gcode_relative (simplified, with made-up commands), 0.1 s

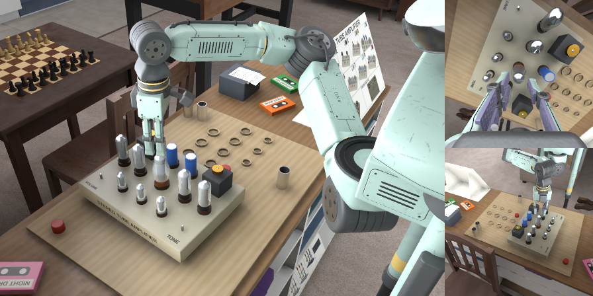R 679 38 202, 1 0 -100, 44 -90 0, 34. Base. Camera 170 595 785, 40 -67 -62, -84 -54 4

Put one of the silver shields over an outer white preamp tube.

G91 G1 X-16.7 Y-16.3 Z-2.1
